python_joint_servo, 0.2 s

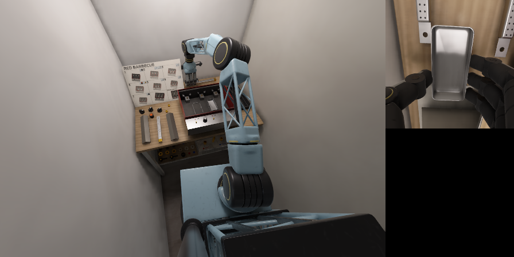R joints 6 61 28 58 -26 66 -168, 938 103 86, 1 1 -100, -99 -13 -1, 50, tips 0 -37 175, 30 36 178, 0 36 178, -30 36 178. Torso joints 497. Base. Camera 9 195 795, 53 -7 -84, -13 -99 0
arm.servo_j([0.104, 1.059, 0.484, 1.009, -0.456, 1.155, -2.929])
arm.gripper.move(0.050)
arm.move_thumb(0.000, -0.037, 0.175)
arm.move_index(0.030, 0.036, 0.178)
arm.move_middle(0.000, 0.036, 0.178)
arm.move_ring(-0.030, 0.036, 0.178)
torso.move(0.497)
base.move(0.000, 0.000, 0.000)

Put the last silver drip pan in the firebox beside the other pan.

arm.servo_j([0.100, 1.008, 0.495, 0.967, -0.440, 1.255, -2.934])
arm.gripper.move(0.035)
arm.move_thumb(0.000, -0.011, 0.167)
arm.move_index(0.030, 0.021, 0.174)
arm.move_middle(0.000, 0.021, 0.174)
arm.move_ring(-0.030, 0.021, 0.174)
